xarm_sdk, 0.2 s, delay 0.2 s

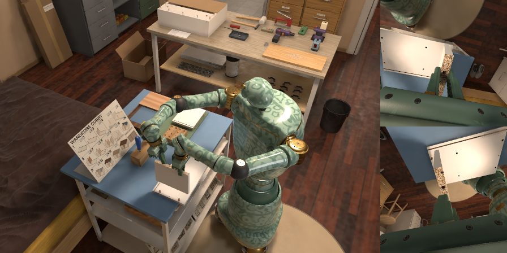R 591 -136 263, -16 25 -95, -86 -51 1, 0. L 539 -52 228, 2 0 -100, 87 50 1, 15. Base. Camera 1076 873 1562, -39 -61 -69, -84 54 0
right.set_servo_cartesian([591.5, -135.8, 262.7, 179.6, 17.4, -59.4])
right.set_gripper_position(0)
left.set_servo_cartesian([538.9, -51.8, 228.1, 179.2, 0.5, 119.8])
left.set_gripper_position(120)
base.move(0.0, 0.0, 0.0)

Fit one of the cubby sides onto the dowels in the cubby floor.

right.set_servo_cartesian([591.1, -135.4, 262.9, 179.6, 17.4, -59.4])
left.set_servo_cartesian([538.7, -51.7, 229.5, 179.2, 0.8, 119.8])
left.set_gripper_position(0)
base.move(12.6, 4.6, -0.6)
